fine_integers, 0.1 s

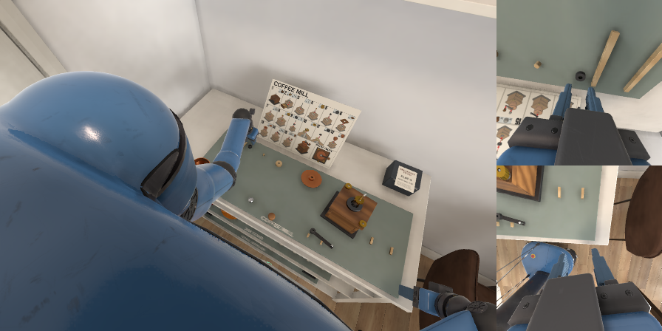R 415 -292 173, 23 11 -97, 43 -90 0, 47. L 593 499 61, 31 6 -95, -20 98 0, 30. Base. Camera 82 47 882, 40 37 -84, 67 -74 0
41516,-29174,17272,-29816,-6682,-3914,4671,59270,49931,6135,-2836,28119,450,2980,0,0,0

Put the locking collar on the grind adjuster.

41509,-29169,17268,-29814,-6681,-3907,4671,59286,49935,5800,-2832,28120,449,2980,-10,-7,0
